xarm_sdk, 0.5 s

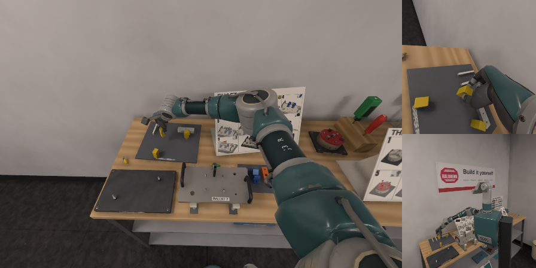R 717 -43 92, 0 0 -100, 95 32 0, 6, tips 15 32 124, 16 61 125, 7 44 64, -10 41 57, -22 41 52. Base. Head -20 47. Camera 130 -30 662, 64 -23 -73, -34 -94 0
arm.set_servo_cartesian([717.5, -43.1, 92.2, 179.8, 0.1, 108.4])
arm.set_gripper_position(50)
arm.move_thumb(15.2, 31.5, 124.0)
arm.move_index(15.5, 60.8, 124.8)
arm.move_middle(6.6, 43.6, 64.4)
arm.move_ring(-9.6, 41.5, 57.0)
arm.move_little(-21.6, 41.2, 51.8)
base.move(0.0, 0.0, 0.0)
head.move(-20.0, 47.0)

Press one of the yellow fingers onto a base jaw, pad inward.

arm.set_servo_cartesian([717.1, -43.4, 108.7, 179.9, 0.1, 108.4])
arm.set_gripper_position(0)
arm.move_thumb(17.0, 49.7, 117.3)
arm.move_index(18.3, 43.1, 118.1)
arm.move_middle(6.7, 44.6, 62.5)
arm.move_ring(-10.5, 42.2, 55.7)
arm.move_little(-21.3, 41.2, 51.6)
base.move(0.0, -0.1, 0.0)
